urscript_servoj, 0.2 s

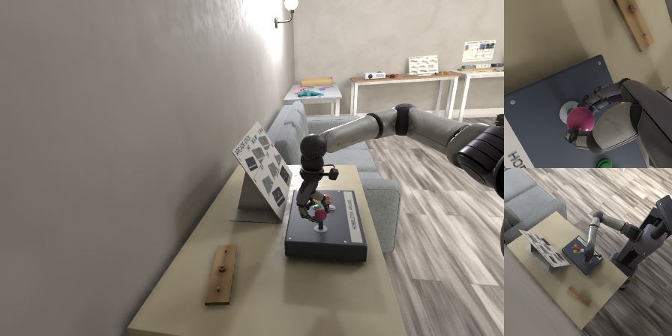R joints 139 83 37 110 91 80 -160, 382 -334 108, -54 -4 -84, 84 6 -54, 27, tips 13 18 104, 20 57 106, 5 57 104, -8 34 53. Torso joints 744. Base. Camera 542 379 553, 3 -93 -37, -100 0 -9
servoj([2.4184, 1.4561, 0.6440, 1.9196, 1.5943, 1.3995, -2.7893])
rq_move(170)
set_thumb([0.013, 0.018, 0.104])
set_index([0.020, 0.057, 0.106])
set_middle([0.005, 0.057, 0.104])
set_ring([-0.008, 0.034, 0.053])
set_torso([0.744])
set_base([0.000, 0.000, 0.0000])

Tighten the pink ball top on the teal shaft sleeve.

servoj([2.4305, 1.4786, 0.6428, 1.9223, 1.5699, 1.4235, -2.5638])
rq_move(216)
set_thumb([0.014, 0.035, 0.100])
set_index([0.018, 0.047, 0.103])
set_middle([0.005, 0.051, 0.102])
set_ring([-0.008, 0.034, 0.051])
